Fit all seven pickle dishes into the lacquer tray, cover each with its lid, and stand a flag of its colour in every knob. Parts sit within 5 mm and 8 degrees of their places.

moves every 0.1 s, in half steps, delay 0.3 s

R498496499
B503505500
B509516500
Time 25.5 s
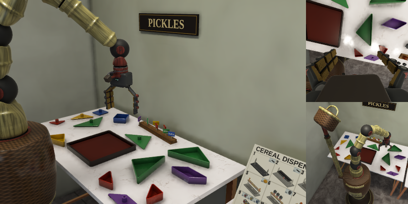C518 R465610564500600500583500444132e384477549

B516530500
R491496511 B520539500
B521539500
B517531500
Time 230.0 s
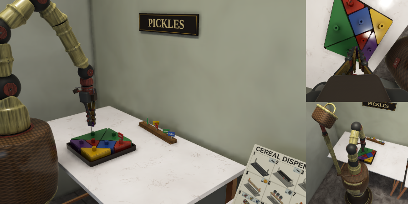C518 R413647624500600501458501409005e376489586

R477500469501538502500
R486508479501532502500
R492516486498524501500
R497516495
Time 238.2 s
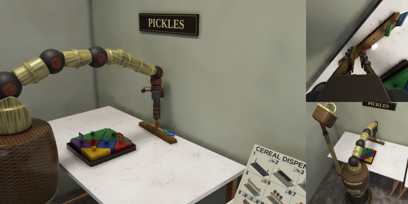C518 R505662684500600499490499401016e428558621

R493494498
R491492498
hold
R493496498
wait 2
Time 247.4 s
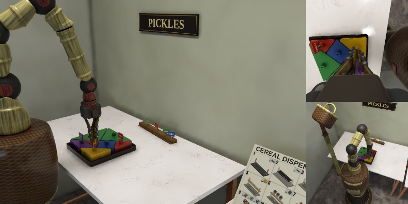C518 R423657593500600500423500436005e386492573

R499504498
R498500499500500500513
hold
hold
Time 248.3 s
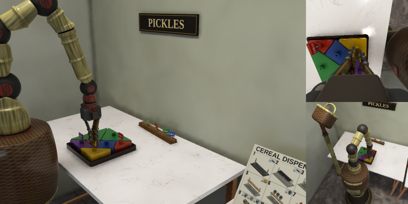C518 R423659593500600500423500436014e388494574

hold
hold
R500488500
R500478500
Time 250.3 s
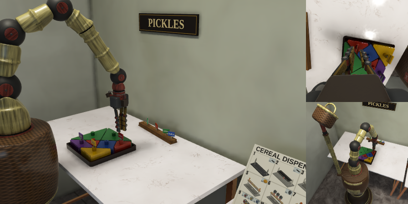C518 R458651615499600500441499420019e401500584

R593496562501480498500
R593496560501480498500
R593496560501482498500
R593496560501482498500
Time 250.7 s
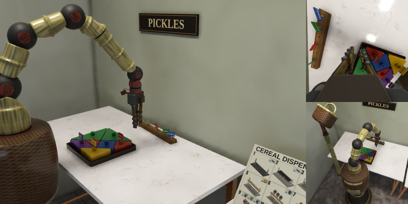C518 R479651628499600500453499412019e413510591

R588500559501482498500
R581508553501482498500
R566522544501484498500
R551534536501486498500
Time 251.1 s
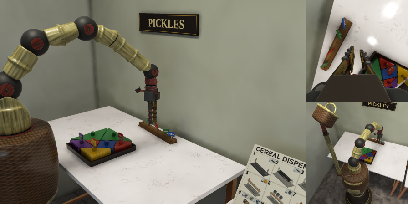C518 R499651641499600500466500406019e424523597

R533538522
R518534512501496498500
R505522505
R501510502
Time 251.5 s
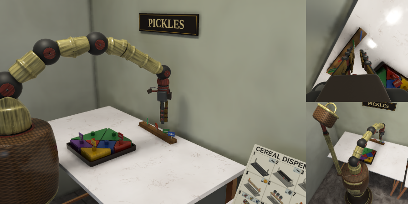C518 R515655651499600500477499403019e433541603

hold
hold
hold
hold
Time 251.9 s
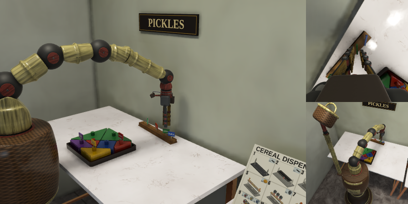C518 R518661653500600500479500402019e435548605

R495496497
R493496498
hold
hold
hold
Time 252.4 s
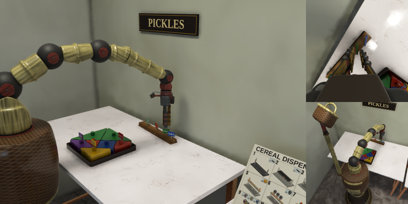C518 R518661653500600500479500402019e435548604

R496504499
R495514497
R495526497
R498528499500502500494
R498522499
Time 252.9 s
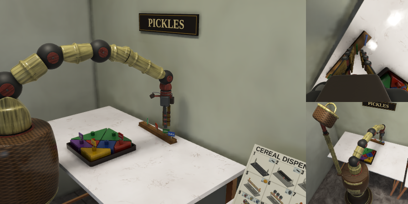C518 R518662653500600500479500402019e435548605

R498514499
R496508499
R496506499
R496502499
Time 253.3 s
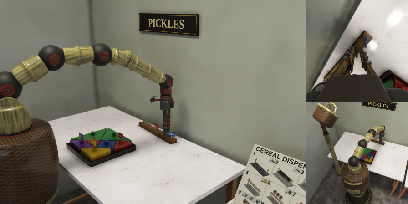C518 R518668653500600500478500402019e436552605

hold
hold
R498496499500500500487
Re508508506
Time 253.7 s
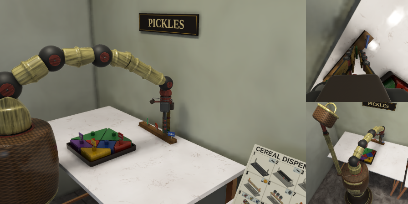C518 R518670653500600500478500402013e436554605

hold
hold
hold
hold
hold
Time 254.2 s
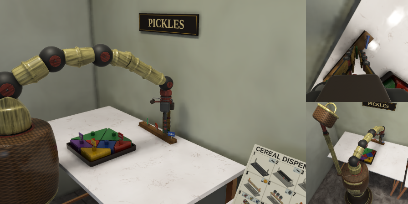C518 R518670653500600500478500402011e436553605

hold
hold
hold
R496488499
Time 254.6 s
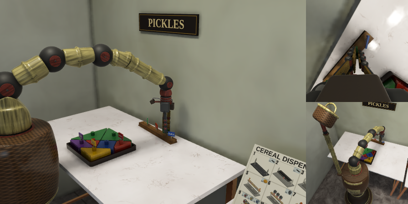C518 R518671653500600500478500402005e436553605

R496476499
R496452499
R491430496
R476412494500506500500
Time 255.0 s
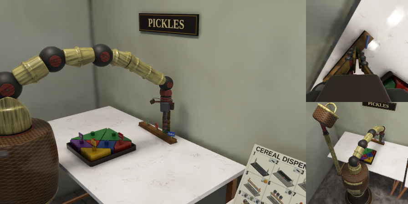C518 R518670653500600500478500402005e436553605

R453412488500512500500
R425428483500518500500
R403448477499522502500
R389470474499526502500
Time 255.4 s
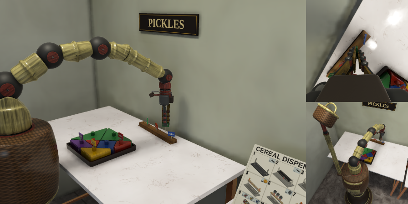C518 R516658652500600500477500403005e433542604

R387484473499526502500
R385494473499526502500
R385496473499526502500
R383498472501526502500
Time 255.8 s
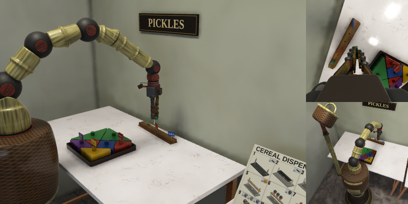C518 R498647648501600501462501408005e422521600

R383496472501526502500
R387496473499526502500
R394496475499526502500
R409498479499526502500
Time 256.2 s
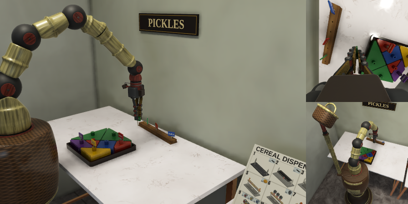C518 R474646643501600500445501416005e409507597

R427498482501522502500
R449506487501516502500
R466514490501512502500
R484516496
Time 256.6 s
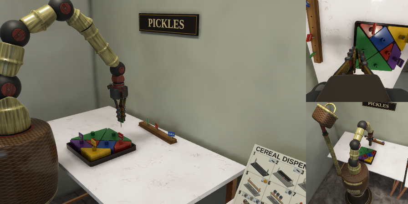C518 R450646637501600500429500430005e395498593

R493512498500502500500
R498504499
hold
R499496498
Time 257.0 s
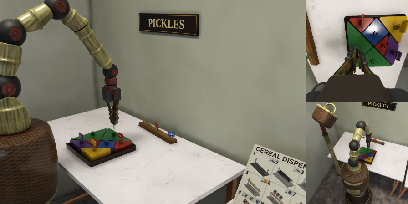C518 R444649636500600500424500435005e394498594

hold
hold
hold
hold
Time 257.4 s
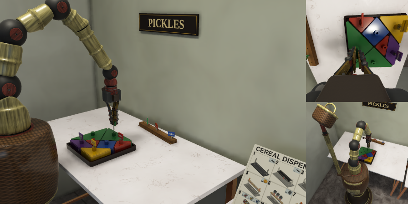C518 R444650636500600500424500435005e394498594

R501498498
hold
hold
hold
R496498501
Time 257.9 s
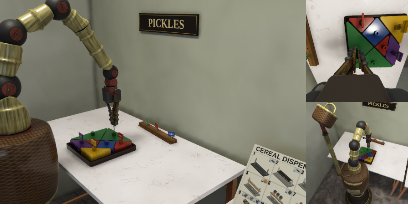C518 R444650636500600500424500435005e395499594

R495500503500502500500
R493502506
R493504506
R493506506
R495508503
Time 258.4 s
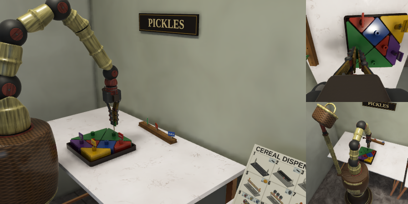C518 R444651637500600500423500436005e395499595

R496508499
R497508497
R498508499
R498510499
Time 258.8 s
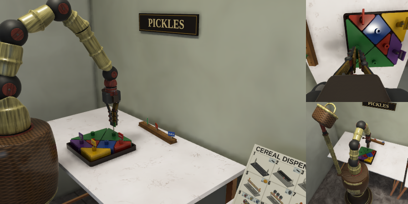C518 R443652638500600500423500436005e395500596

R498510499
R499508498
R499506498
R499508498
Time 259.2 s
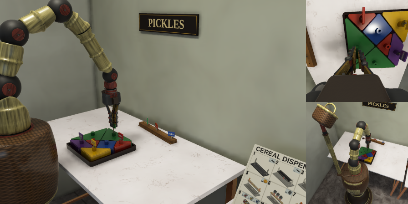C518 R443655638500600500423500436005e396502597

R499508498
R499506498
R498504499500500500513
hold
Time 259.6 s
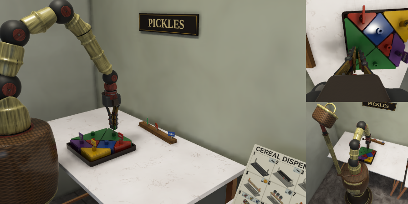C518 R443657638500600500423500436005e397503598

hold
hold
hold
hold
